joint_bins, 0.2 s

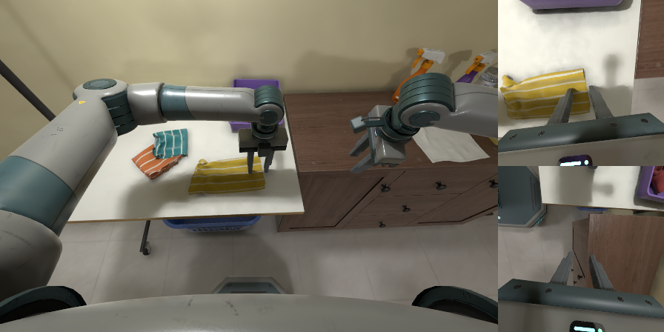R joints 78 63 -85 136 71 -87 -12, 477 -296 944, 21 0 -98, 97 -9 21, 40. L joints 74 12 -92 101 74 -90 96, 515 -30 848, 0 5 -100, 10 -99 -5, 41. Torso joints 732. Base. Head 0 56. Camera 127 -2 1444, 56 0 -83, 0 -100 0

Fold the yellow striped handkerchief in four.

128 128 128 128 128 128 128 79 127 128 127 127 127 129 128 82 128 128 128 128 128 128
